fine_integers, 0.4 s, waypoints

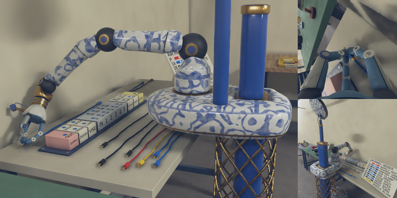R 661 266 31, 1 73 -69, -1 -69 -73, 3, tips 0 -6 142, 10 2 144, -12 1 144. Base. Camera -143 1302 530, 27 -92 -27, -96 -27 -3
66114,26633,3052,-23283,185,-100,283,0,-613,14220,1003,220,14363,-1178,128,14414,0,0,0

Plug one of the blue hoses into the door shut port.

66059,26531,5328,-23379,-436,-577,866,0,284,13715,-1576,-644,12547,1522,-672,12515,0,8,1
